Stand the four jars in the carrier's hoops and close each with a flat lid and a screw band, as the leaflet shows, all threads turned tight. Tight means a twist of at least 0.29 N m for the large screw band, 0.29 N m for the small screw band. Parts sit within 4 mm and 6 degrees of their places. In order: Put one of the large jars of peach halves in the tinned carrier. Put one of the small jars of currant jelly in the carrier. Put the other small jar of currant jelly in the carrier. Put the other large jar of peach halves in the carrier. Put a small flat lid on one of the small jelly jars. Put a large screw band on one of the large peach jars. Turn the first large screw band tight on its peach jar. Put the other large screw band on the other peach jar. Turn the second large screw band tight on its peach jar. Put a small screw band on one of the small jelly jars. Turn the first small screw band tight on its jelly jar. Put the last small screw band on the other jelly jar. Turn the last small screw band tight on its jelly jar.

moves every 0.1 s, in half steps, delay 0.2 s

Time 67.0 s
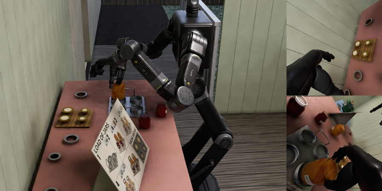C526 R464718747471595490510492401058t516511625i524584625m506583625r490543556l478542551e518700832 L452670642468594490573518434096t515512623i523394624m506394625r490460566l479461560e538679612

R504518501
R503508503
R503500503
hold
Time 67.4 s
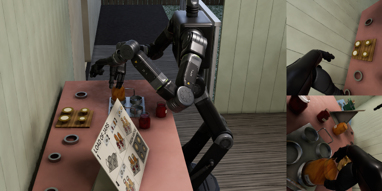C526 R464723747471595489509492401058t516511625i524584625m506583625r490543556l478542551e520701831 L452670642468594490573518434096t515512623i523394624m506394625r490460566l479461560e538679612

hold
R501500502t501521497i499490499m500490498
R501500502500502500500t501500500i501500500m500499500
R501498502t500499500i500501500m500501500
R501498502500502500500t500499500i500501500m500501500
R501498502500502500500t500499500i499502500m500502500
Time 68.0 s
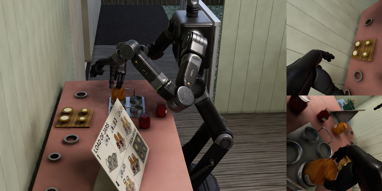C526 R464723747471595490509492401061t517508624i524585625m506585625r490543556l478542551e521702831 L452670642468594490573518434096t515512623i523394624m506394625r490460566l479461560e538679612

R501498502500504500500t500498500i500503500m500503500
Rt500491499i500508500m500508500r500499504l500499503
R501494502500502500500t499489500i500512500m500512500
R501478502t499492500i500509500m500508500r500498507l501498506
